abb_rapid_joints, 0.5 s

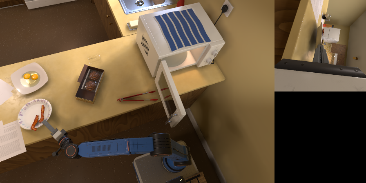R joints -72 23 83 85 -43 14, 736 771 64, 87 47 -15, 13 7 99, 2. Camera 225 477 1367, 37 -22 -90, -35 -93 9
MoveAbsJ [-72.2,23.0,83.1,85.4,-43.0,14.5], vmax, fine, tool0;
g_MoveTo 2.1;

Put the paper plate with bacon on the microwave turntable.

MoveAbsJ [-73.7,26.4,81.2,85.6,-49.0,16.5], vmax, fine, tool0;
g_MoveTo 4.1;
